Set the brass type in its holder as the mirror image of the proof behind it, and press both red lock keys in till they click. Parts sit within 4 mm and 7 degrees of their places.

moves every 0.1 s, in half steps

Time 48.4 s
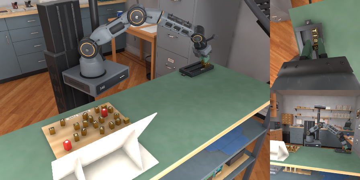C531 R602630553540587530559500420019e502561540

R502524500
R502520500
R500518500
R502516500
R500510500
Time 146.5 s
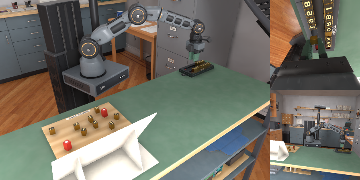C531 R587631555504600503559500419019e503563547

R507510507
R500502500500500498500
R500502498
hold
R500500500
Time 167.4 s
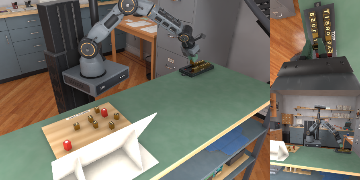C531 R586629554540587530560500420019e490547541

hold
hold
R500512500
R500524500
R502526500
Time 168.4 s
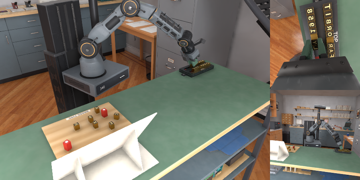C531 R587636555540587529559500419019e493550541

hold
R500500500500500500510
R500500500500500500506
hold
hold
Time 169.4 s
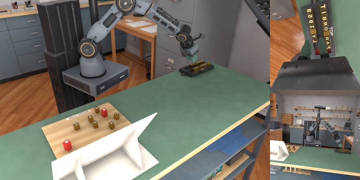C531 R582626550542587527555500416025e488545540

R417470420500526500500
R408490413500528500500
R406500410500528502500
R404500408500528502500
R404502408500530500500
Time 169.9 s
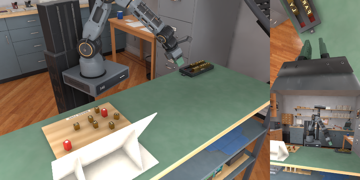C531 R558623526548586516531500405025e469532534

R404502408500530500500
R404502408500530502500
R404502408498530502500
R404502408498530502500
R404502410500530502500
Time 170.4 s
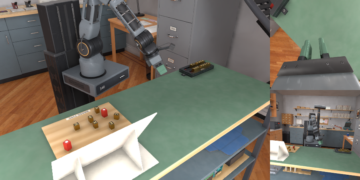C531 R532623500550586502504500400025e452526532

R404502408500530502500
R404502408498530500500
R404502408498530500500
R404502410500530502500
R404502410500530502500
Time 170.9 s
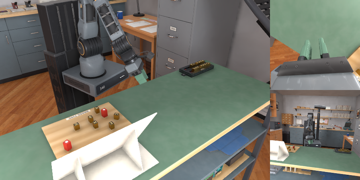C531 R507623476549586489477501403025e444525532

R402502408498530502500
R402502408498530502500
R404502408500528502500
R404502408500530502500
R402502408500530500500
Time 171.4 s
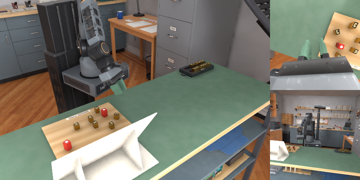C531 R481624451544587476452501412025e440526525

R400500408498530500500
R402500408498530502500
R402502408500530502500
R402504410500530502500
R402508412498530500500
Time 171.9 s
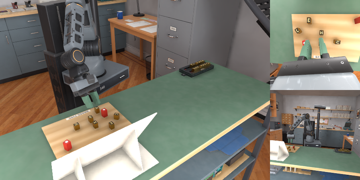C531 R455624426536587465430501429025e436530513

R409516417498528500500
R431528437500520500500
R458536460500512502500
R480524482
R493508493498504500500
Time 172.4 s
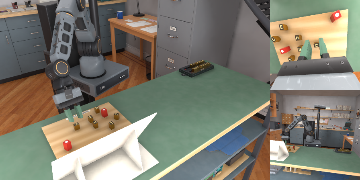C531 R443630414531587461421500438025e432536501

R498500498498502500500
hold
R500504500
R502516500
R502528500
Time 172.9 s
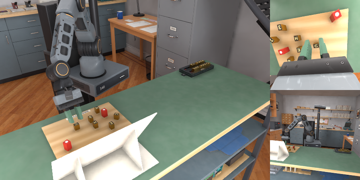C531 R443632414531587460421500439025e432536500

R500530500
R500524502
R500514500500502500500
R500508500500502500475
R500502500500500500500
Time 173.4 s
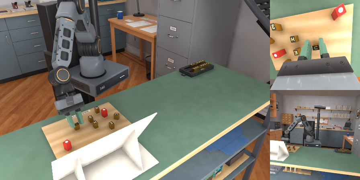C531 R443637414530587460420500439025e431538497

R500500500
hold
hold
hold
R500496500
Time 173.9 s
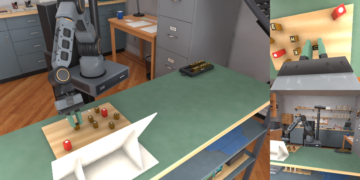C531 R443637414530587460421500439019e431538497

R500472500
R507444505500498500500
R533434531500490500500
R567440559500480500500
R589464581500474500500
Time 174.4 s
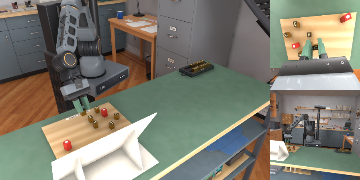C531 R452623423534586463427499432019e434532508

R598486590500470500500
R603498594502468500500
R603500596502468500500
R603500596502466498500
R603500596502466498500
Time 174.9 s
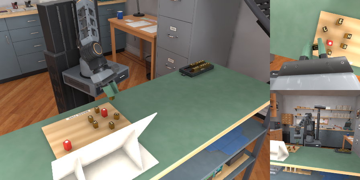C531 R479622448543587475450500413019e439526523

R603502598500468500500
R603500598500468500500
R603500596502468498500
R603500596502468498500
R603500596500468500500
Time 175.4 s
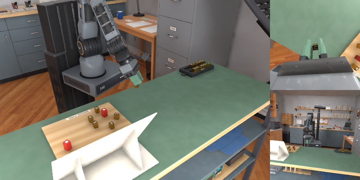C531 R506622475548587488477499403019e442525532

R601500598500466500500
R601500596502466498500
R601500596502468498500
R601500596502468500500
R601500598502468500500
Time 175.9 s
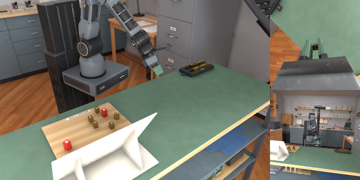C531 R533623501549587503507500400019e450526533

R603500598502468498500
R601500598500468498500
R601500596500468500500
R601500598502468500500
R601500598502468498500
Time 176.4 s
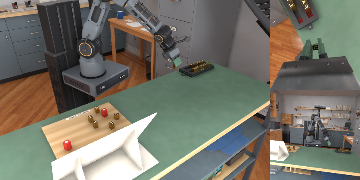C531 R556623525547587516533500406019e466531534

R601500598502468498500
R599506596502468500500
R592514589500470500500
R572526569500476498500
R545534543502486498500
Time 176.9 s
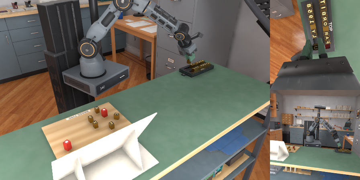C531 R581626550540587528558500419019e485542539

R520526520502494498500
hold
hold
hold
R502512500
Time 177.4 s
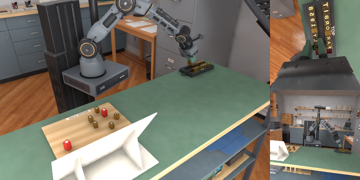C531 R583629552541586530559500419019e488545540

R502522500
R502526500
R502522502
R502518502500502500500
R502516502
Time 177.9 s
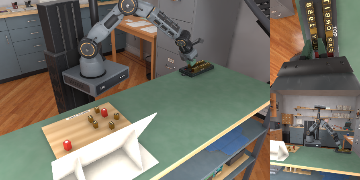C531 R583635552541587529559500419019e491547540

R500510500
hold
hold
R500500500500500500510
R500500500500500500506
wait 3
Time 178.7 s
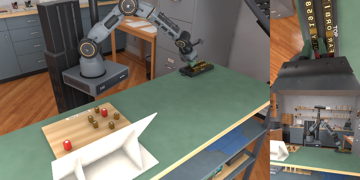C531 R583636552541587529559500419021e491548540

hold
R500486500
R498460498
R482444480500496500500
R454446449500492500500
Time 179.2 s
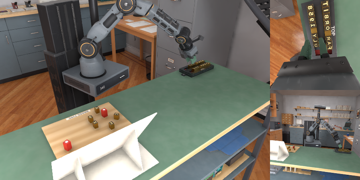C531 R582629551540587530559500420025e488544539

R431462423500488500500
R418482410500486500500
R414496407500484502500
R411500405500484502500
R411500403500484502500
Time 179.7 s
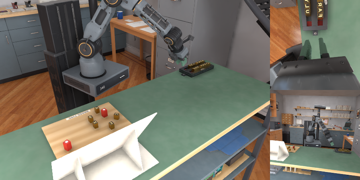C531 R561623527536587534569500428025e474535530

R413502405500486502500
R413502405500486500500
R411502405500484500500
R411502403500484502500
R413502403500484502500
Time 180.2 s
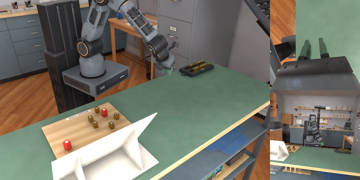C531 R538623501531586540579500438025e465533521

R413502403500484502500
R413502403498486500500
R411502405498486500500
R411502403500484502500
R413502403500484502500
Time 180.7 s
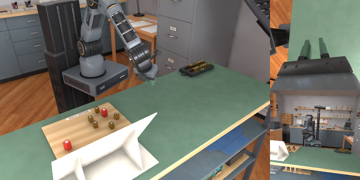C531 R517623477526586543586499448025e459535510

R413502403500484500500
R411502403500484500500
R413502403500486502500
R413506403498486502500
R416514406498484500500
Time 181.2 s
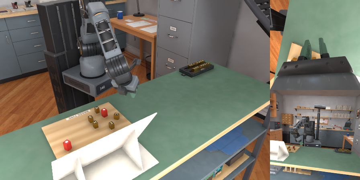C531 R492624448519587546593500462025e453543495

R429524421500488500500
R452536447500492502500
R475534471
R491518489
hold
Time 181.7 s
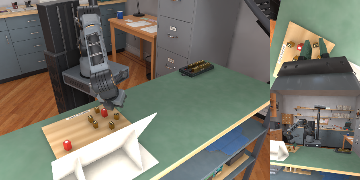C531 R480630435516587548595500468025e451551485

R500500500
hold
R500508500
R498522500
R498530500
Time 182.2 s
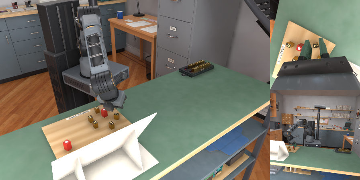C531 R480632435516587547595500468025e451552484

R498528500
R500520500
R500512500
R500506500500502500475
hold
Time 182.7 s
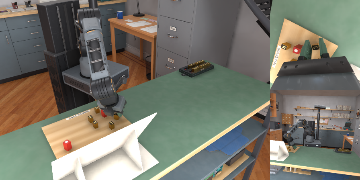C531 R480637435516587547595500468025e451554483

R500500500500500500500
hold
hold
hold
R500486500
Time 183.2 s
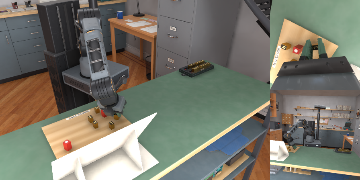C531 R480637435516587547595500468019e451554483

R500460500
R514440515500502500500
R537434542500506500500
R562448568500510500500
R577470584500512500500
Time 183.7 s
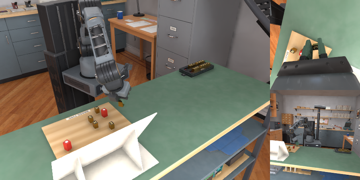C531 R487624443518587546593500464019e452545492

R584490592502514500500
R585498596502516500500
R585500596500516498500
R585500596500514498500
R587498595500514500500
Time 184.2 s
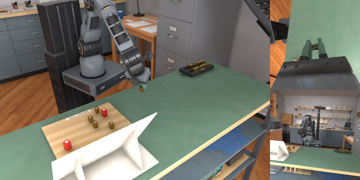C531 R510623469524587543588500452019e457536508

R587498595500516500500
R585500596502516500500
R584500594502516498500
R586500593500514498500
R587500595500514500500
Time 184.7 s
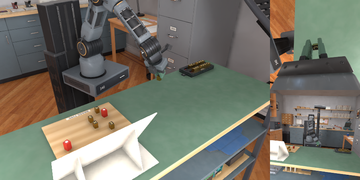C531 R532623495530587540580500440019e462532520

R587500595500516500500
R586500593500516498500
R586498593500514498500
R587500595502514500500
R587500595502516500500
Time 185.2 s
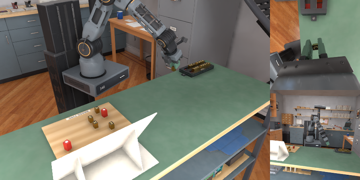C531 R555623521535587535571500430019e471534529

R589500595500516498500
R586502593500514498500
R584510592500514498500
R570520575500512498500
R548532553500508498500
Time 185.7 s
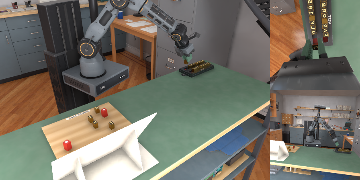C531 R576625546539587530561500421019e483540537

R527530527500506500500
R511516511
hold
hold
hold
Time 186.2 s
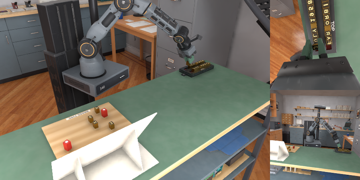C531 R579629550540587529559500419019e486543539

R500510498
R502522498
R502526500
R502522502
R500518502
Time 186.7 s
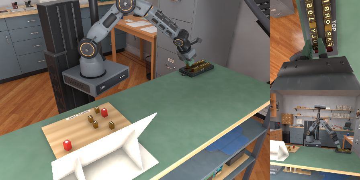C531 R580634550540587529559500419019e488545539

R502516502
R500510502
R500504500
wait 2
R500500500500500500510
R500500500500500500506
hold
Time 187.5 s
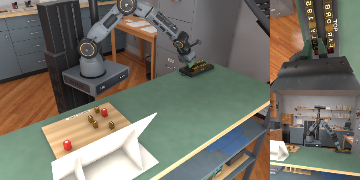C531 R580636550540587529559500419019e490546539

hold
hold
hold
R500484498
R498458498
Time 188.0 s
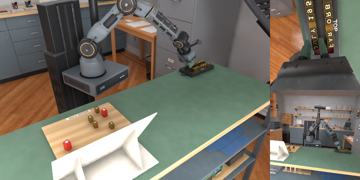C531 R580635550540587529559500419025e489546539

R479442476500506500500
R449446441500514500500
R426462413500518500500
R413482401500520500500
R411498397500522500500
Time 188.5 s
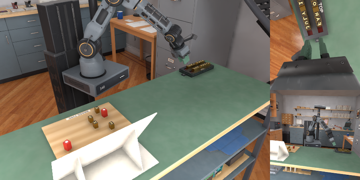C531 R569623536543587525551500414025e474535534

R408502395500524500500
R408502395500524502500
R409500397500522502500
R408502395500522500500
R408502395498522500500
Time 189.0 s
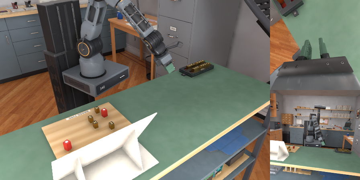C531 R542623505548586515529500404025e459529529

R408502395498522502500
R409502397500522502500
R408502395500524502500
R408502393498524500500
R408502395498522500500
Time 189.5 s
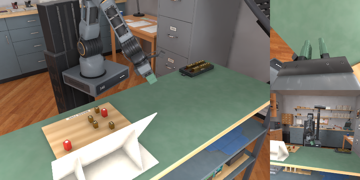C531 R518623476550586505509500400025e450527524

R409502397500522502500
R408502395500522502500
R408502393498522502500
R408500393498524500500
R408500395500524500500
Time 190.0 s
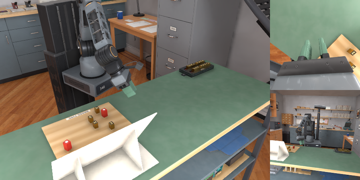C531 R494623448550586494488500401025e445530514

R408502395500522502500
R408502393498522502500
R408502393498524500500
R406502393500524500500
R406502393500522500500
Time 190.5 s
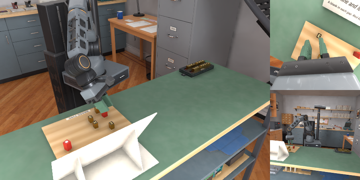C531 R469623419548586484468501405025e439537499

R406502393498522500500
R406504395498524502500
R409510397498524502500
R422520412498518500500
R443530438500514500500
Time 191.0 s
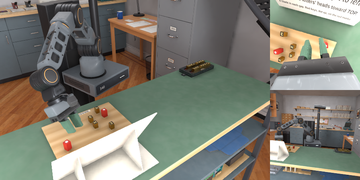C531 R446625392543587475450500413025e430551483

R468528463
R488516485498504500500
hold
hold
hold
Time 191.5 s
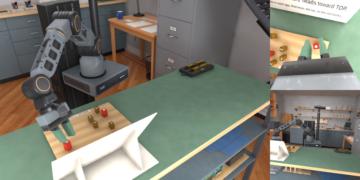C531 R442629388542587473447500415025e428555480

R500504500
R500510502500502500500
R500516502
R500518500
R500518500
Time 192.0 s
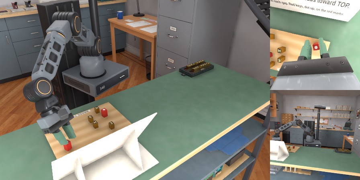C531 R442633388542587473446500416025e428556479

R500518500
R500514500
R500506500500500500475
hold
R500500500
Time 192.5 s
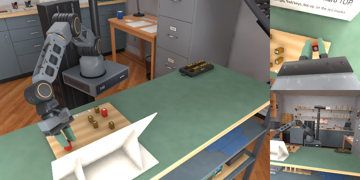C531 R442635388542586473446500416019e428557478

hold
R500496500
R500472500
R505446506
R531434531500492500500
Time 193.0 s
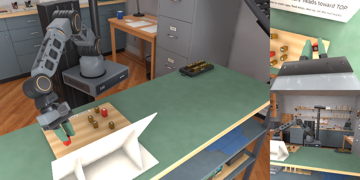C531 R443627389542586473446500416019e428555480

R561438558500486500500
R581460580500482500500
R590484593500478500500
R597496598502476500500
R597498598502476500500
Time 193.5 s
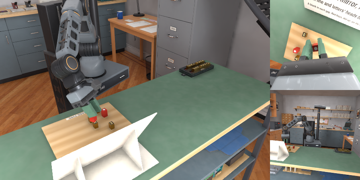C531 R466620412546587481463500407019e436539495

R597500598502476500500
R595502598502476500500
R595500596500476500500
R597500598500476500500
R597500598502476500500
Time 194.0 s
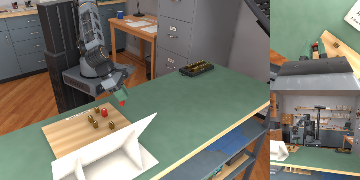C531 R491620439549587491484499401019e444531510

R595500598502476500500
R595500598500476498500
R597500598500476498500
R597500598502476500500
R595500598502478500500
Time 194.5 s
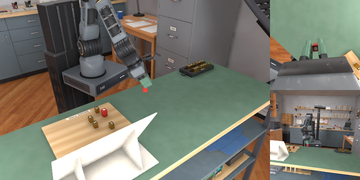C531 R516620466549587503505500400019e450528520

R595500598502478500500
R595500596500476498500
R597500596500476498500
R595500598502476500500
R595500598502476500500
